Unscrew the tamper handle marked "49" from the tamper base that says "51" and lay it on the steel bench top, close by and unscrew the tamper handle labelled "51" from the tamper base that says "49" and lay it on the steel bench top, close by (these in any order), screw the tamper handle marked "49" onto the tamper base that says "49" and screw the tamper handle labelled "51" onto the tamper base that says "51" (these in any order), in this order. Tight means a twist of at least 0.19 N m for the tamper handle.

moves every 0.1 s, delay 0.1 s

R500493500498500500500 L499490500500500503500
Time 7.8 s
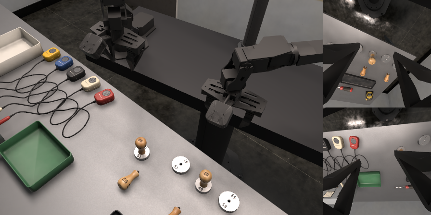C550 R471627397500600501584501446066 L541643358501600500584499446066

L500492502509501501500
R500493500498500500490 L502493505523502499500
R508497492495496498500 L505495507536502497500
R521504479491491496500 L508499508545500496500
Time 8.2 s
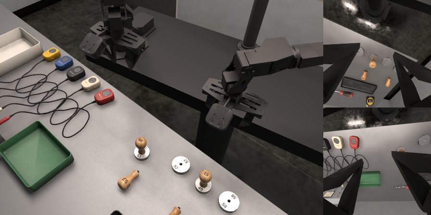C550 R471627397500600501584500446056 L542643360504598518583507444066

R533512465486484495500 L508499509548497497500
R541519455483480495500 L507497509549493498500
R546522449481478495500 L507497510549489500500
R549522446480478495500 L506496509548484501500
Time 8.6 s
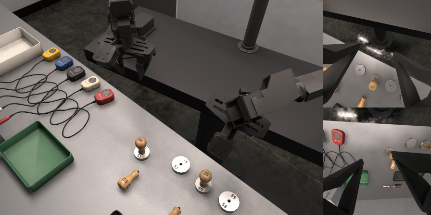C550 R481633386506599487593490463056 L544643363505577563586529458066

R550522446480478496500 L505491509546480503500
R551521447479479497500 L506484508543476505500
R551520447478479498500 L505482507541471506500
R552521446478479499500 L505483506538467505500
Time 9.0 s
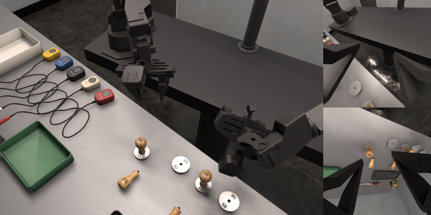C550 R495642370513595470598482488056 L546644366487539591591542496066

R551521445477479500500 L504481505535463504500
R550522446477480501500 L504482503532461503500
R550521448477480502500 L504485502528458501500
R550520451476481503500 L505488501525456499500
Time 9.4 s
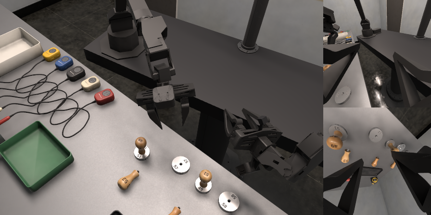C550 R509651354521587454598484514056 L547643368451505587583534545066

R549518453476482504500 L506490501522455496500
R545517455477483504500 L507493501519454494500
R538514461480486504500 L507494501516454492500
R528511470483489503500 L508495500513454490500
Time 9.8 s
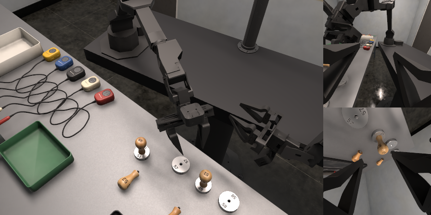C550 R522660341526576441594495534056 L548643368416494553552513584066

R519506479488493501500 L508495499510462491500
R513501486 L508494499506476494500
R508496491 L506492500503488498500
hold
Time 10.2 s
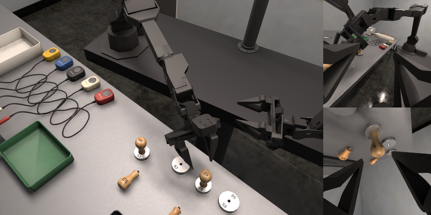C550 R526665337528572437592499540056 L550645368403501523523501597066

hold
hold
R504489496
R505492494
R507497491
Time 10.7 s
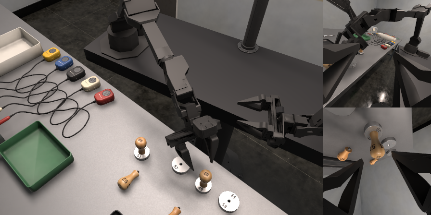C550 R527665337528572437592499540056 L550645368402501522522501598066

R509503486
R511507483
R510506483
R509503485
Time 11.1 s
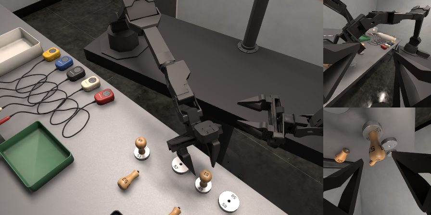C550 R528668334528572436592499540056 L550645368402501522522501598066

R507498489
hold
hold
hold
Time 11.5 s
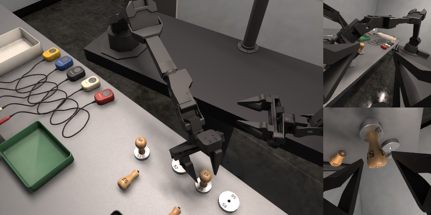C550 R529672331528572436592499540056 L550645368402501522522501598066

R503488497498500499460
R503488497498500499460
R503488497498500499460
R503489497498500499490
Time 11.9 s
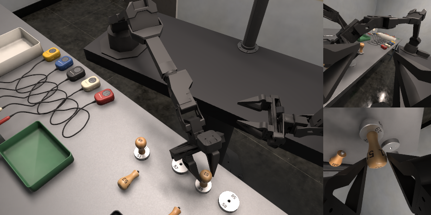C550 R530672331528572436592499540033 L550645368402501522522501598066

R503486497498500499490
R503470497495500498490 L501489500
R504454498491500496500
R504452502
R505452508
R506453513
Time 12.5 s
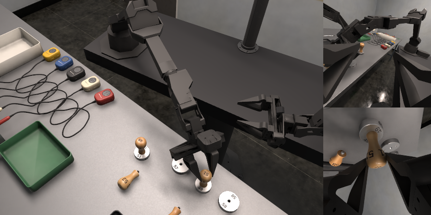C550 R529672331528571435592500540033 L550645368402501522522501598066

R507454517
R508455520
R508456523
R508457522
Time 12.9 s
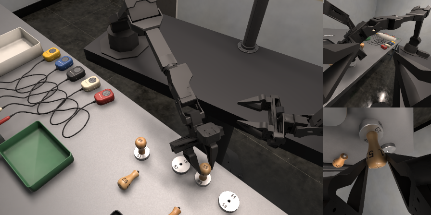C550 R530672337528571435592500540033 L550645368402502522522501598066

R508455518
R508446510
R507435502492499496500
R505424498492500495500
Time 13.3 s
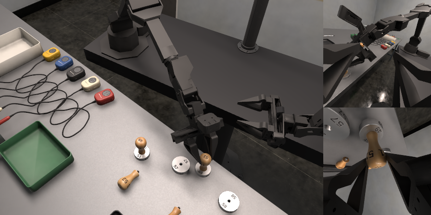C550 R531671344528571435592500540033 L551645368402502522522501598066

R501421499493501495500
R492423504493502496500
R481428511493502497500
R469432520494503497500
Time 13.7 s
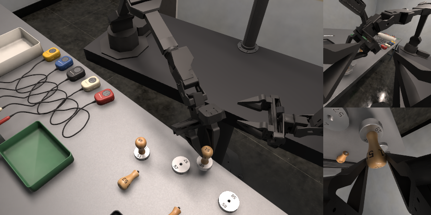C550 R531661346528570435592499539033 L551645368402502522522501598066

R459435527494504498500 L498489501
R454434532494505498500 L485491503
R453433535494505498500 L469493505
R453435537494505497500 L453494509500500502500
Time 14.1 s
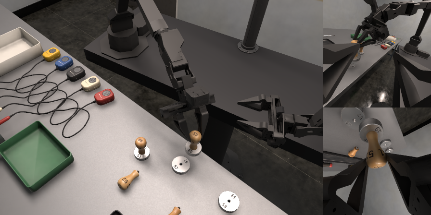C550 R519652355525571435593500536033 L549644368402501522522501598066

R452437537495504497500 L443497513
R452439538495504498500 L438497516
R452441539495505498500 L436496517501500501500
R454442538495505498500 L436496517
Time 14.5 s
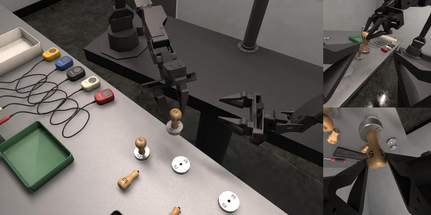C550 R505642366522572434595500532033 L533644372402501522522501598066

R457445537495504498500 L436495517
R466451530495503498500 L436494516
R475459523495503498500 L436492515
R484467515 L443492513
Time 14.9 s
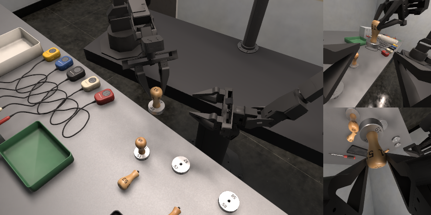C550 R493632376520571433596500528033 L514644376402501522522501598066

R489473510 L453492511
L468493508
hold
hold
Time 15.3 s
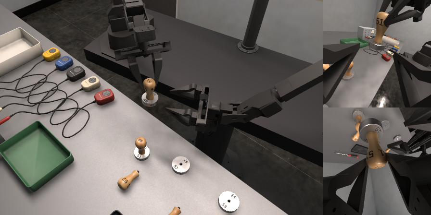C550 R490630378519571432596499527033 L502644379402501522522501598066

R498479503
L494492502501500502500
L481494506
R498479503 L467495510
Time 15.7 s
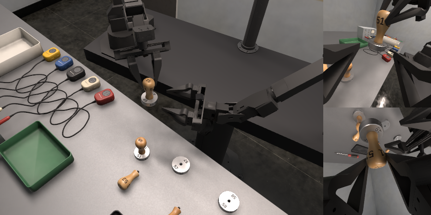C550 R490629378519571433596499526033 L500644379402501522522501598066

L462495511500501502500
L466494509
L475492506
L483491504
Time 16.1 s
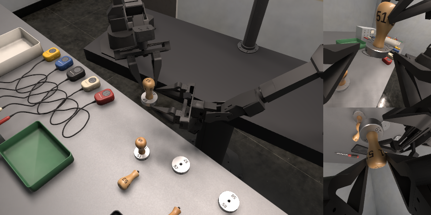C550 R490629378519571433596499526033 L490645382402501522522501598066

L489490503
hold
hold
hold
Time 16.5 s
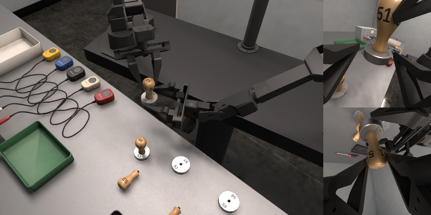C550 R490629378519571433596499526033 L487645382402501522522501598066

L498483501500500503460
L499477500500500504460
L499476500500500505460
L499475499500500505490
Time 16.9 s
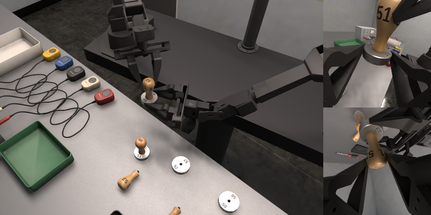C550 R490629378519571433596499526033 L487645382403501522522501597049

L499475499500500505490
L499475499500500505490
hold
hold
R498479502495500499519
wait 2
R499481502
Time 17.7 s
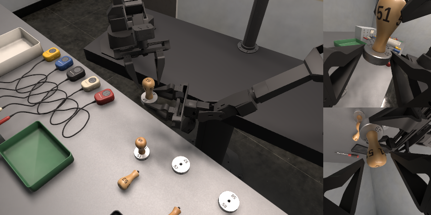C550 R490629379519571432596499527052 L487645382403501522522501597049

R499486501500507494500
R500493498509519484500
R501498497516531475500
R502501496521539470500
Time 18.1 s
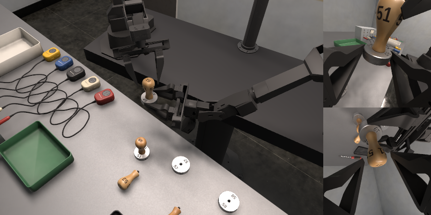C550 R490629379518574435598485510052 L487645382403501522522501597049

R502503496524544469500
R502501497524547470500
R501500498523550472500
R501501499523551474500
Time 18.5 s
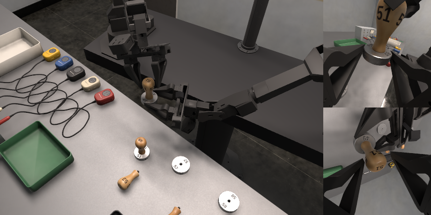C550 R490631379515584448579459455052 L487645382403501522522501597049

R501501499522552476500
R501501499521553478500
R501500499521554480500
R500500499520555483500
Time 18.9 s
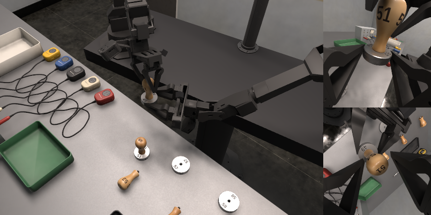C550 R490633379511591461536460416052 L487645382403501522522501597049

R500500500520556485500
R500500500519558488500
R500500500519558490500
R500500500518559492500
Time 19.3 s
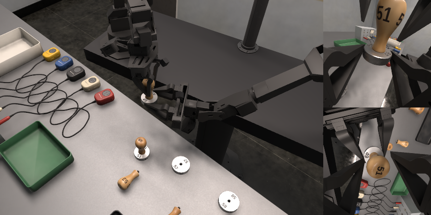C550 R490635380507598479464483408052 L487645382403501522522501597049

R500500500517556495500
R500500500515552497500
R499499499511540499500
R499497499506525500500
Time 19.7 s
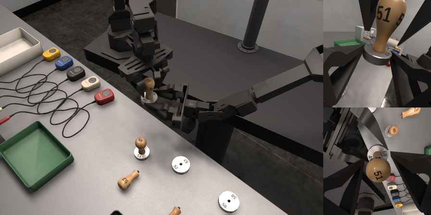C550 R490637380503600494418499442052 L487645382403501522522501597049

hold
hold
R500494498499501499460
R500494498499501499460
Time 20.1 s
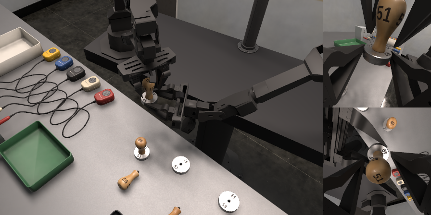C550 R490637380502600497413501450038 L487645382403501522522501597049

R500494498499501499462
hold
R500494498498497500500
R501490499497476500500
R501486499495451501500
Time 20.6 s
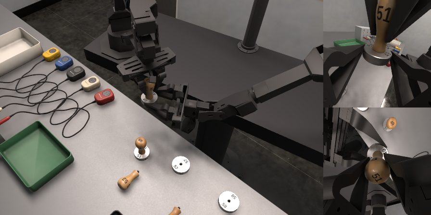C550 R490637380502600497413501450027 L487645383403501522522501597049

R502485500494430502500
R503484500494421502500
R503485501494418502500
R502485501494419502500
